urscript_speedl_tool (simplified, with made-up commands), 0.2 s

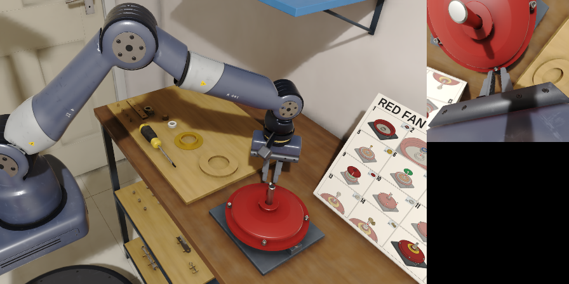R 163 640 681, 0 100 0, -98 0 19, 16. Base. Camera 715, 2 62 79, 100 -3 0

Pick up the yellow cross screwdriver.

speedl(in_tool([-0.055, 0.146, -0.058, 0.00, 0.00, -0.17]), a=5)
rq_move(135)
set_base([0.000, 0.000, 0.00])
